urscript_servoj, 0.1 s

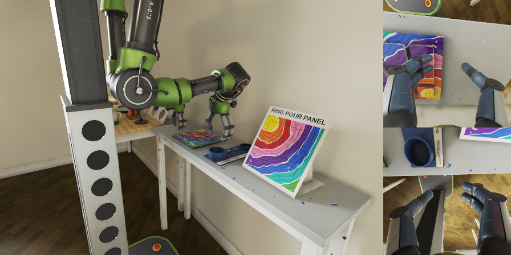R joints 4 -22 122 41 -102 91, 313 -165 154, 0 0 -100, 6 -100 0, 55, tips 0 -37 145, 12 36 147, -12 36 147. L joints -1 -9 96 -42 -87 -87, 396 293 62, 0 4 -100, 2 100 4, 55, tips 0 36 145, 12 -36 146, -12 -35 147. Torso joints 827. Base. Camera -198 -737 420, 53 79 -30, 83 -56 0
servoj([0.0660, -0.3911, 2.1275, 0.7125, -1.7730, 1.5844]) # right
rq_move(144) # right
set_thumb([0.000, -0.037, 0.145]) # right
set_index([0.012, 0.036, 0.147]) # right
set_middle([-0.012, 0.036, 0.147]) # right
servoj([-0.0241, -0.1647, 1.6672, -0.7398, -1.5266, -1.5226]) # left
rq_move(144) # left
set_thumb([0.000, 0.036, 0.145]) # left
set_index([0.012, -0.036, 0.146]) # left
set_middle([-0.012, -0.035, 0.147]) # left
set_torso([0.827])
set_base([0.000, 0.000, 0.0000])

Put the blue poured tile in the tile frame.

rq_move(142) # right
set_thumb([0.000, -0.036, 0.145]) # right
servoj([0.1618, -0.1669, 1.7055, -0.7228, -1.4258, -1.6832]) # left
set_index([0.012, -0.035, 0.146]) # left
set_base([0.000, 0.000, -0.0001])
